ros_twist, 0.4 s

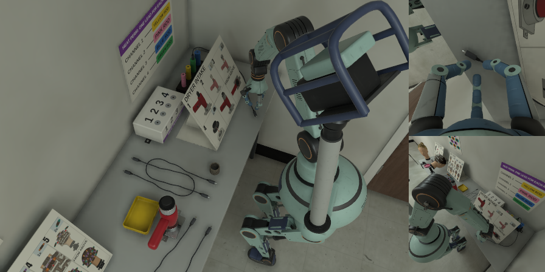R 260 -271 45, -9 13 -99, 58 -80 -16, 26, tips 0 -21 147, 18 11 146, -18 11 146. Base. Camera 53 814 1276, 23 -54 -81, -92 -39 0

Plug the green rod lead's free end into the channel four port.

twist: {linear: {x: -0.008, y: 0.021, z: -0.028}, angular: {x: 0.00, y: 0.00, z: 0.05}}
gripper: {position: 0.026}
thumb: {thumb_x: 0.000, thumb_y: 0.000, thumb_z: 0.000}
index: {index_x: 0.000, index_y: 0.000, index_z: 0.000}
middle: {middle_x: 0.000, middle_y: 0.000, middle_z: 0.000}
cmd_vel: {linear: {x: 0.000, y: 0.000}, angular: {z: 0.000}}
